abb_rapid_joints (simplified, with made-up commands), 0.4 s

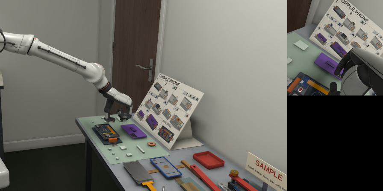R joints 17 11 102 -1 33 -18, 679 -146 852, 3 2 -100, 98 -22 2, 13, tips 24 41 155, 25 88 157, 9 61 106, -14 57 94, -31 56 85. Torso joints 308. Base. Camera -102 -1286 1395, 61 75 -28, 79 -61 8
MoveAbsJ [16.7,11.0,102.4,-0.8,33.2,-17.6], v10, fine, tool0;
g_MoveTo 12.5;
Set_thumb [24.1,40.6,155.1];
Set_index [25.1,87.5,157.0];
Set_middle [9.2,61.3,105.5];
Set_ring [-14.0,57.3,93.8];
Set_little [-30.6,55.6,84.6];
Set_torso [307.9];
Set_base [0.0,0.0,0.0];

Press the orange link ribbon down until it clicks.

MoveAbsJ [16.4,9.5,104.4,-0.5,33.2,-17.4], v40, fine, tool0;
g_MoveTo 7.0;
Set_thumb [24.6,43.1,154.7];
Set_index [25.5,84.8,156.2];
Set_middle [9.3,62.4,105.5];
Set_ring [-14.0,56.3,93.9];
Set_little [-29.6,55.6,84.6];
Set_base [-0.1,0.1,0.0];
